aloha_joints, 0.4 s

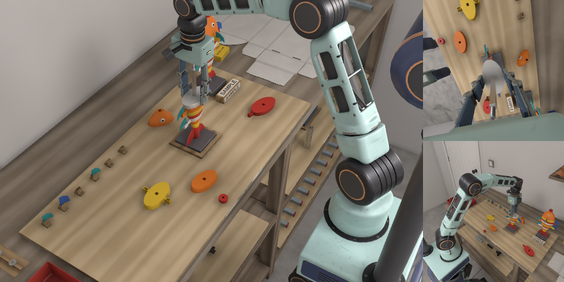R joints 23 29 15 84 -7 68 -97, 554 -121 195, 0 1 -100, 100 -2 0, 51. Torso joints 354. Base. Camera -76 821 1121, 37 -61 -70, -85 -52 0
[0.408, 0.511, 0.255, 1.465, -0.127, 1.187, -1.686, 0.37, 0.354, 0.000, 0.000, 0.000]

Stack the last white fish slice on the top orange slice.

[0.408, 0.513, 0.255, 1.467, -0.127, 1.183, -1.686, 0.49, 0.354, 0.000, 0.000, 0.000]
